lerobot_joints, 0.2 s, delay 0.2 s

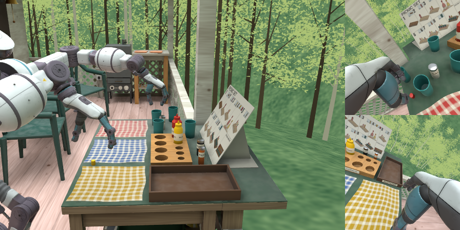R joints 123 48 -68 125 63 -97 70, 683 -119 198, 0 0 -100, 100 0 0, 119, tips 21 -14 152, 30 130 154, 6 130 155. L joints 57 99 -21 103 77 -56 35, 665 661 120, -1 1 -100, -95 -32 0, 40, tips 21 -28 153, 34 -88 154, 9 -89 154. Torso joints 282. Base. Camera 1216 -1056 633, -24 92 -31, 97 26 1
{"right_j1.pos": 122.8, "right_j2.pos": 47.8, "right_j3.pos": -68.0, "right_j4.pos": 124.6, "right_j5.pos": 63.3, "right_j6.pos": -96.7, "right_j7.pos": 70.1, "right_grip.pos": 100, "right_thumb_x.pos": 21.3, "right_thumb_y.pos": -13.5, "right_thumb_z.pos": 151.9, "right_index_x.pos": 30.0, "right_index_y.pos": 129.5, "right_index_z.pos": 153.6, "right_middle_x.pos": 5.7, "right_middle_y.pos": 130.2, "right_middle_z.pos": 154.5, "left_j1.pos": 56.6, "left_j2.pos": 98.7, "left_j3.pos": -21.3, "left_j4.pos": 103.4, "left_j5.pos": 77.2, "left_j6.pos": -56.1, "left_j7.pos": 35.2, "left_grip.pos": 34, "left_thumb_x.pos": 21.4, "left_thumb_y.pos": -27.6, "left_thumb_z.pos": 152.9, "left_index_x.pos": 33.6, "left_index_y.pos": -88.2, "left_index_z.pos": 154.4, "left_middle_x.pos": 8.7, "left_middle_y.pos": -88.7, "left_middle_z.pos": 154.2, "t1.pos": 282.2, "forward.pos": 0.0, "left.pos": 0.0, "turn_left.pos": 0.0}

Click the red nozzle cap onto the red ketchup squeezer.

{"right_j1.pos": 122.8, "right_j2.pos": 47.8, "right_j3.pos": -68.0, "right_j4.pos": 124.6, "right_j5.pos": 63.3, "right_j6.pos": -96.8, "right_j7.pos": 70.1, "right_grip.pos": 100, "right_thumb_x.pos": 21.2, "right_thumb_y.pos": -13.5, "right_thumb_z.pos": 151.9, "right_index_x.pos": 30.0, "right_index_y.pos": 129.5, "right_index_z.pos": 153.6, "right_middle_x.pos": 5.7, "right_middle_y.pos": 130.2, "right_middle_z.pos": 154.5, "left_j1.pos": 56.8, "left_j2.pos": 100.0, "left_j3.pos": -23.4, "left_j4.pos": 102.9, "left_j5.pos": 78.3, "left_j6.pos": -53.6, "left_j7.pos": 34.6, "left_grip.pos": 34, "left_thumb_x.pos": 21.3, "left_thumb_y.pos": -28.1, "left_thumb_z.pos": 153.1, "left_index_x.pos": 33.6, "left_index_y.pos": -88.1, "left_index_z.pos": 154.2, "left_middle_x.pos": 8.7, "left_middle_y.pos": -88.8, "left_middle_z.pos": 154.2, "t1.pos": 281.9, "forward.pos": 0.0, "left.pos": 0.1, "turn_left.pos": 0.0}
